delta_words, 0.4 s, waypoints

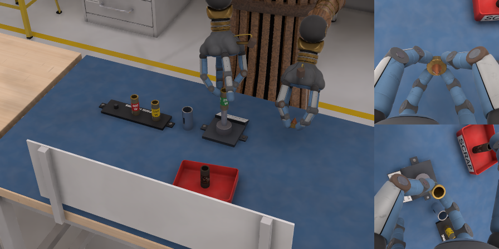R 81 1138 1494, 5 88 -47, -99 0 -11, 18, tips 0 -18 178, 115 0 177, 0 19 178, -121 0 176. L 281 1191 1397, -21 77 -60, -84 -46 -29, 27, tips 0 24 178, 24 1 178, 0 -23 177, -23 1 178. Camera 1307, -2 65 76, 100 3 0

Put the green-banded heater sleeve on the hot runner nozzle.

R down 5 close 15t500530479i500500500m500459467r500500500 L right 0 close 15t500468479i457502468m501540471r544503466
